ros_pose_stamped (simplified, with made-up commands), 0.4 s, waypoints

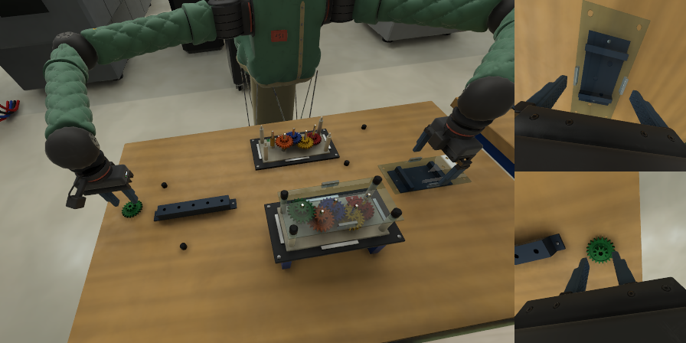R 728 -629 51, 0 0 -100, -5 -100 0, 41. L 811 222 71, 0 0 -100, 100 -4 0, 110. Camera 1126 -302 587, -61 8 -79, 19 98 -5
right_pose: {position: {x: 0.7277, y: -0.6290, z: 0.0508}, orientation: {x: -1.000, y: 0.025, z: 0.000, w: 0.000}}
right_gripper: {position: 0.0409}
left_pose: {position: {x: 0.8106, y: 0.2217, z: 0.0705}, orientation: {x: -0.721, y: -0.693, z: 0.001, w: 0.001}}
left_gripper: {position: 0.1099}

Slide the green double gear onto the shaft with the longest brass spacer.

right_pose: {position: {x: 0.7286, y: -0.6318, z: 0.0467}, orientation: {x: -1.000, y: 0.026, z: -0.002, w: -0.002}}
left_pose: {position: {x: 0.8107, y: 0.2222, z: 0.0709}, orientation: {x: -0.721, y: -0.693, z: 0.002, w: 0.000}}
left_gripper: {position: 0.1100}
